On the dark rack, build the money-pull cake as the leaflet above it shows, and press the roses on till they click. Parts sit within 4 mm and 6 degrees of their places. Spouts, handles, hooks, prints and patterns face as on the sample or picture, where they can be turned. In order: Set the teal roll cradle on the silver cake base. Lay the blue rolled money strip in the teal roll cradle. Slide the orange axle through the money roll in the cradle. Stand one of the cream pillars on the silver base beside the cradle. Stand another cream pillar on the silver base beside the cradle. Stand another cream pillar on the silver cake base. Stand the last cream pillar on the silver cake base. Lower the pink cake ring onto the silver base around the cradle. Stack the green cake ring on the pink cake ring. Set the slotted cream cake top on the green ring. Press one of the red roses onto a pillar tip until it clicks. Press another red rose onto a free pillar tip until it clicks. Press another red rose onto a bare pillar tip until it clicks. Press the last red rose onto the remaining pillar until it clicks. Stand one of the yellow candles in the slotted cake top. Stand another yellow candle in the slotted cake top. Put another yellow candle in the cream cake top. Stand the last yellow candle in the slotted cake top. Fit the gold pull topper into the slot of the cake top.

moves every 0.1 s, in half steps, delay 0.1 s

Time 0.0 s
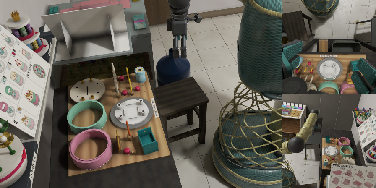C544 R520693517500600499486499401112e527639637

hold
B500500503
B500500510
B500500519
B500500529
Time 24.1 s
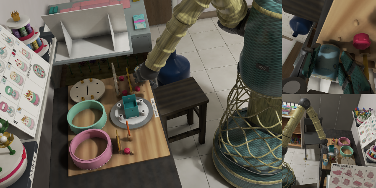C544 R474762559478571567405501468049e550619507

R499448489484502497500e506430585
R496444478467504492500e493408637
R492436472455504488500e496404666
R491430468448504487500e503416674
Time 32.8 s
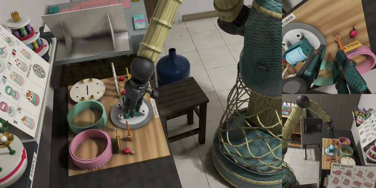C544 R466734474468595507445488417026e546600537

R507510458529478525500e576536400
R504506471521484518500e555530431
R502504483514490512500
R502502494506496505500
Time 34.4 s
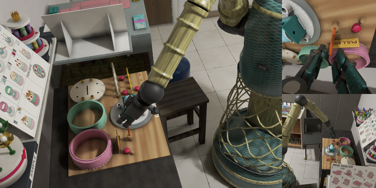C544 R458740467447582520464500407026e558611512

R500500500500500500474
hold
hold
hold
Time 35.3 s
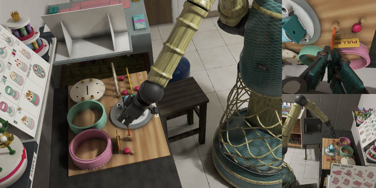C544 R458739467447582520464500407006e558611513

R503448500501498498500e498476533
R505464494512492492500e482486527
R510488488526482485500e466502515
R514502483535476480500e456514505
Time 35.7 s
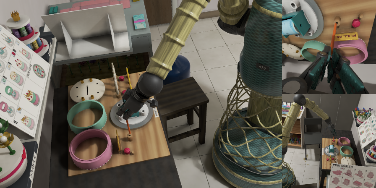C544 R459730467448583521467504406006e557607519

R516502482538472477500
R517500483538472477500
R517502483539472476500
R516502482539470476500
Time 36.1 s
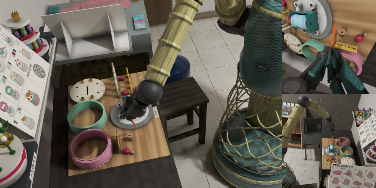C544 R462730464456583535489534406006e548610519

R516504485539470476500
R512508489539472476500e470534477
R511514491538472477500e470538474
R505520494539472476500
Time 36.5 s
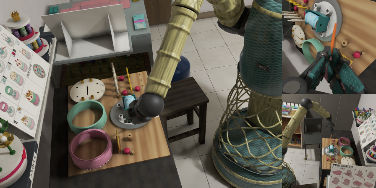C544 R465731460461578550518559421006e542617514

R505522497541470477500
R505522497540470479500
R505524497538472477500
R503524497539472476500e484540470
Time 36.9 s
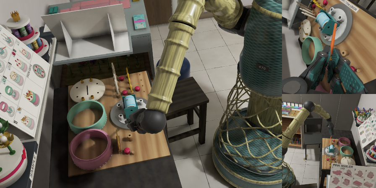C544 R466735459461567563545573449006e538625507

R501524498539470476500e487538473
R503522497538470477500e494538471
R505520497537472479500e498536472
R505518497534476482500e500530476
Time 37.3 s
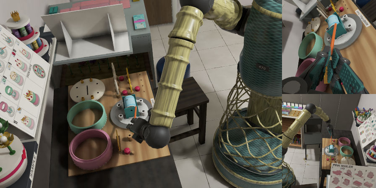C544 R467741459457555572566573483006e535634501

R503518497527480484500
R501512498519486490500
R502506501511492494500
R500500500505496497500
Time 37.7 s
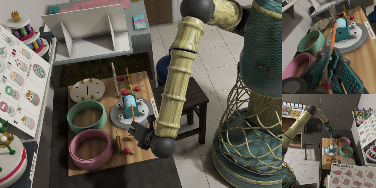C544 R467744458452545575575566509006e535639496

hold
hold
hold
R500514503
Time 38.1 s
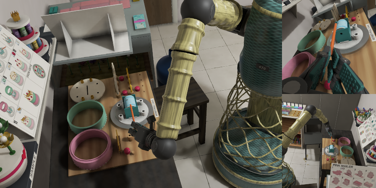C544 R467745458451544576576564512006e535640496

R500530503
R500544503
R500550503497500500500
R499546504e484522494
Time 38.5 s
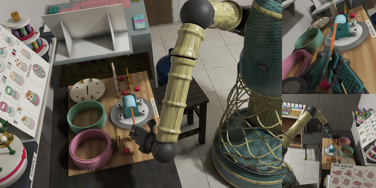C544 R467752459451544576576564512006e534643494

R499534507
R498520511
R498506511
R498500511
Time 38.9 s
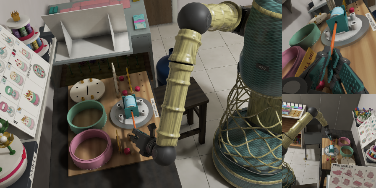C544 R467758461451544575576564511006e532647493

R498498511
R498498511
R500498513
R500500513
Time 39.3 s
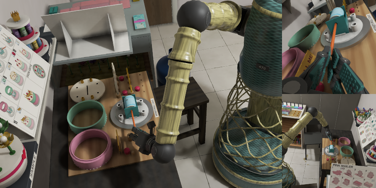C544 R466758463451545575576564511006e531645494

R498500511
hold
hold
hold
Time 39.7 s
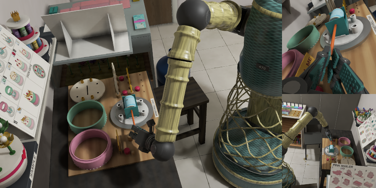C544 R466758465451545575576564511006e531644495

R501500508
R498500517
R497498524
R496498526
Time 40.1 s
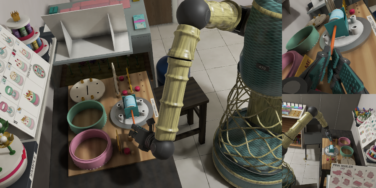C544 R466758467451545575576564511006e531644496

R495498530501502498500
R495498533e489486519
R494500534e487486521
R495500536
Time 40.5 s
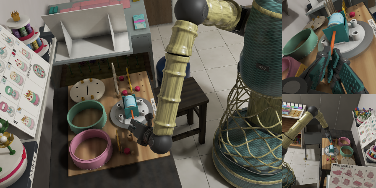C544 R465758474452545575576564511006e530641499

R496498529
R497498524
R497498519
R497500516
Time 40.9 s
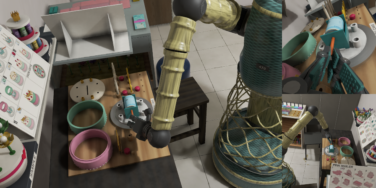C544 R464758480452544576576564511006e529638501

R498500514
R500500516
R498498517
R497498519
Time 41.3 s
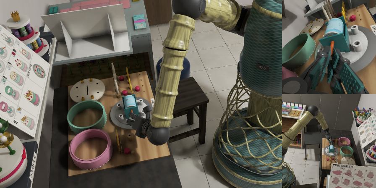C544 R463758484452544576576564511006e528637503

R497500519
R498500517
hold
R500498503
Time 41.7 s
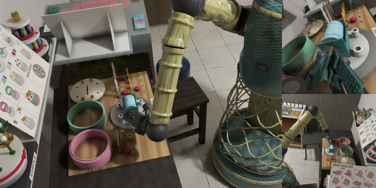C544 R463758488452545576576564511006e528636504

hold
hold
R500500500500500500518
hold
hold
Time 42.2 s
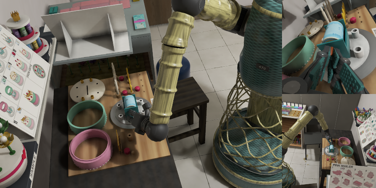C544 R462758488452545576576564511012e528635505

hold
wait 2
R504496495
R508494488e502498501
R514490475e505498497
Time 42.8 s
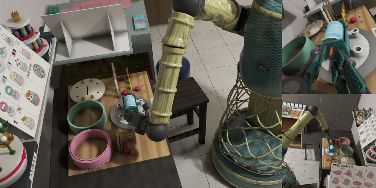C544 R463758487452545576576564511024e528635504

R515482471497498497497e507492501
R505458494486494488500e495452549
R489434528474490478500e475414611
R481420550467488468500e460400659
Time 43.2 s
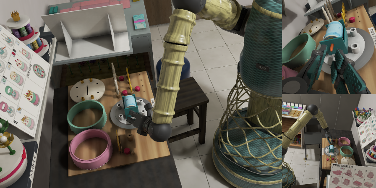C544 R465753483452549573578561510021e528631508

R476422556465486464500e457408685
R471438564462484464500e474420676
R467456577460484463500e496432661
R465476589463486463500e496450648
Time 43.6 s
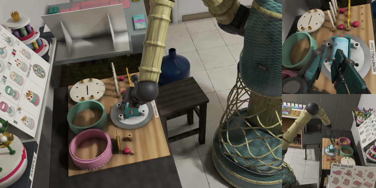C544 R459738495461577551590542506021e521611544

R460492595465486464500e488472643
R457504595464486466500e478488645
R461508594465486467500e471506644
R466508585468486470500e470518630
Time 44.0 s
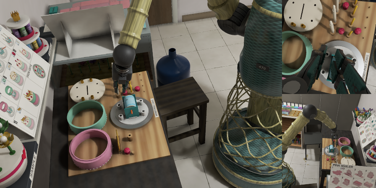C544 R451735515481595523598518508021e519604577

R471510570474488475500e470524609
R479510548483492483500e477522575
R488508529491496489500e486516544
R495502512495498496500e496506517
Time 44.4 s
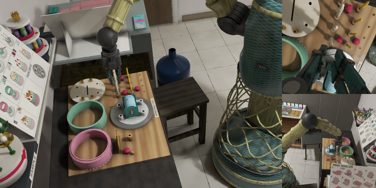C544 R445737531498600502599502515021e512608601

Re500500503
R503498500500500500500
hold
R501502498
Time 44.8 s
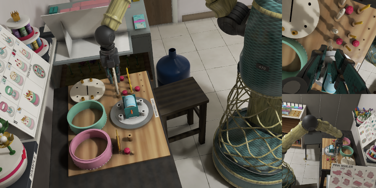C544 R444738532500600499599500515021e511610604

R503514497
R502526494
R503530497
R501524498
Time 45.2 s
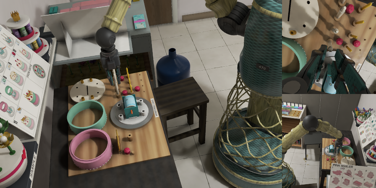C544 R444741532500600499599500515021e510610602

R500514500
hold
hold
R503498500500500500479
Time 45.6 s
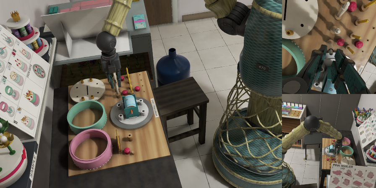C544 R444745532500600499599500515021e509612601

hold
hold
hold
hold
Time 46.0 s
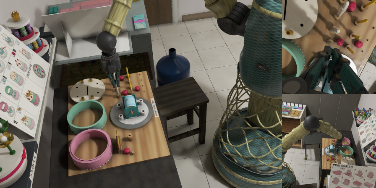C544 R444745532500600499599500515006e509611601

hold
R500492500
R500482500
R501466498
R504452495
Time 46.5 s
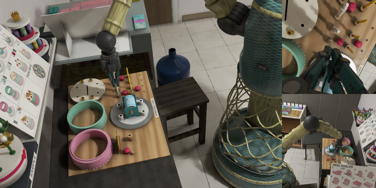C544 R444743532501600499599500515006e509611602

R513434485
R524420473
R531414464
R537420458
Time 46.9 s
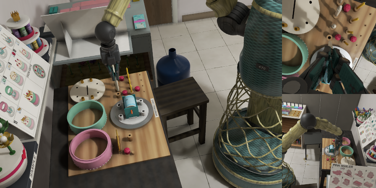C544 R447729529500600499599500515006e516606603

R546438447501500498500
R553460435
R561484426
R563504425e515488452
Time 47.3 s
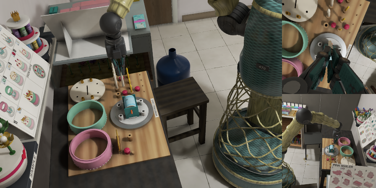C544 R456715518500600500599500515006e525600598

R560526430e505496449
R554546438e499500443
R544562446e490508441
R535568456e485512447
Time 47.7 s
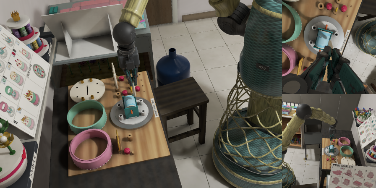C544 R469720502501600500599499515006e527598585

R524556473e486512461
R515536486e491508477
R508516494e495504490
Re498502499
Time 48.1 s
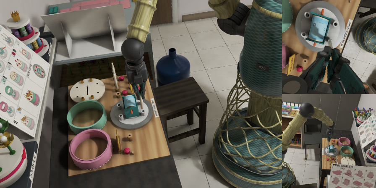C544 R475732495501600500599499515006e525600576

hold
hold
hold
hold
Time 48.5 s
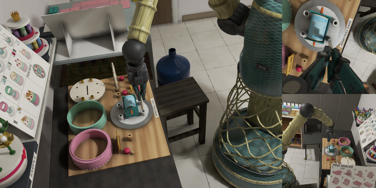C544 R475732495501600500599499515006e525600576

hold
R501504498
R503508500
R503510500
R500510500
R500512500
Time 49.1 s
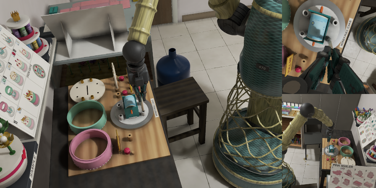C544 R476734495501600500599499515006e524601575

R500512500
R500510500
R501512498
R500514500
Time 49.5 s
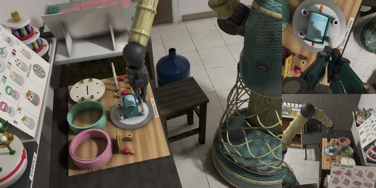C544 R475736495501600500599499515006e523601574

R500516500
R500516500
R500516500
R502516501
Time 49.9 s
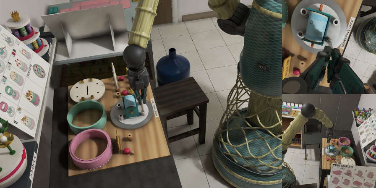C544 R475738495501600500599499515006e523602572

R502516501
R500516500
R500516500
R502518501
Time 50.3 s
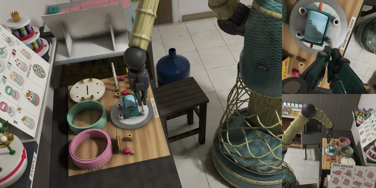C544 R475740495501600500599499515006e522603571

R500500500
hold
hold
hold
